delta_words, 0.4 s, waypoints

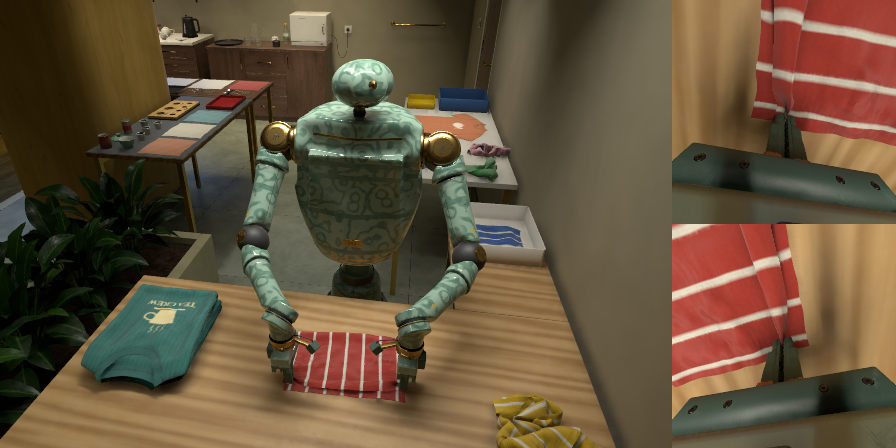R -127 985 850, 6 100 -3, -15 -2 -99, 3. L 177 982 824, -3 100 -1, 16 2 99, 2. Base. Camera 1801, 0 51 86, 100 0 0

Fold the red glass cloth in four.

R left 1 down 2 near 6 tipaway 0 open 20 L down 3 near 8 tipaway 0 open 26 B500500500
